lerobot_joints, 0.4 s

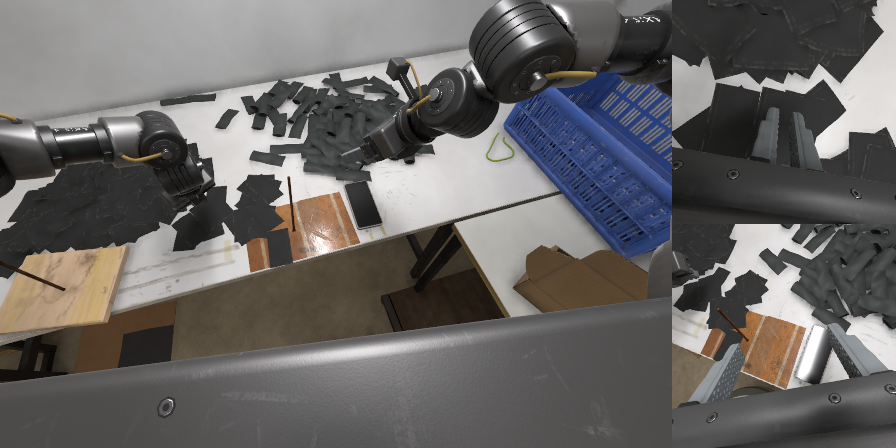R joints 99 39 -93 131 -60 -26 -43, 518 -115 286, 51 43 -74, 64 -77 0, 90. L joints 85 31 -113 93 -70 -33 14, 596 318 68, 38 28 -88, 65 -76 4, 13. Torso joints 735. Base. Camera 117 -8 665, 51 -6 -86, -12 -99 0
{"right_j1.pos": 98.6, "right_j2.pos": 38.8, "right_j3.pos": -93.0, "right_j4.pos": 131.0, "right_j5.pos": -60.1, "right_j6.pos": -26.2, "right_j7.pos": -42.7, "right_grip.pos": 82, "left_j1.pos": 85.0, "left_j2.pos": 31.3, "left_j3.pos": -112.6, "left_j4.pos": 92.9, "left_j5.pos": -69.5, "left_j6.pos": -33.5, "left_j7.pos": 13.9, "left_grip.pos": 12, "t1.pos": 735.0, "forward.pos": 0.0, "left.pos": 0.0, "turn_left.pos": 0.0}

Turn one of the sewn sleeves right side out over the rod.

{"right_j1.pos": 98.5, "right_j2.pos": 38.9, "right_j3.pos": -93.0, "right_j4.pos": 131.1, "right_j5.pos": -60.1, "right_j6.pos": -26.2, "right_j7.pos": -42.8, "right_grip.pos": 82, "left_j1.pos": 81.0, "left_j2.pos": 31.5, "left_j3.pos": -113.9, "left_j4.pos": 83.7, "left_j5.pos": -59.5, "left_j6.pos": -32.9, "left_j7.pos": 1.7, "left_grip.pos": 12, "t1.pos": 735.0, "forward.pos": 0.0, "left.pos": 0.0, "turn_left.pos": 0.0}
